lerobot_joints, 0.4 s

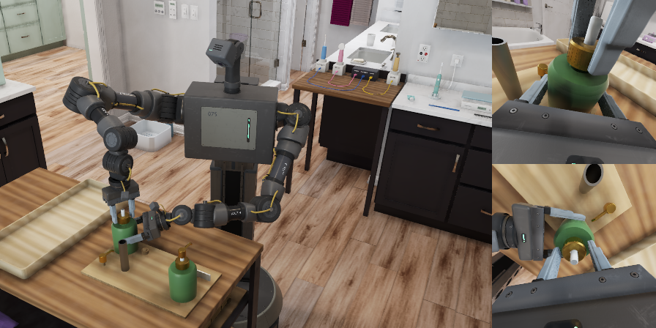R joints 120 37 -127 108 -66 17 -66, 509 -306 143, 0 0 -100, 68 -74 0, 51. L joints 41 -11 -62 75 -21 -20 -145, 510 -308 72, 31 -91 -26, -95 -32 0, 86. Torso joints 739. Base. Camera 1793 207 1078, -88 -7 -48, -10 99 4
{"right_j1.pos": 120.2, "right_j2.pos": 37.1, "right_j3.pos": -127.2, "right_j4.pos": 108.3, "right_j5.pos": -66.0, "right_j6.pos": 17.1, "right_j7.pos": -65.7, "right_grip.pos": 47, "left_j1.pos": 41.0, "left_j2.pos": -10.9, "left_j3.pos": -61.6, "left_j4.pos": 74.5, "left_j5.pos": -20.7, "left_j6.pos": -20.0, "left_j7.pos": -145.0, "left_grip.pos": 78, "t1.pos": 739.0, "forward.pos": 0.0, "left.pos": 0.0, "turn_left.pos": 0.0}

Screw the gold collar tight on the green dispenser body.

{"right_j1.pos": 120.5, "right_j2.pos": 37.1, "right_j3.pos": -127.6, "right_j4.pos": 108.3, "right_j5.pos": -65.7, "right_j6.pos": 17.1, "right_j7.pos": -100.5, "right_grip.pos": 47, "left_j1.pos": 41.1, "left_j2.pos": -10.9, "left_j3.pos": -61.6, "left_j4.pos": 74.5, "left_j5.pos": -20.7, "left_j6.pos": -20.0, "left_j7.pos": -145.0, "left_grip.pos": 69, "t1.pos": 738.9, "forward.pos": 0.0, "left.pos": 0.0, "turn_left.pos": 0.0}
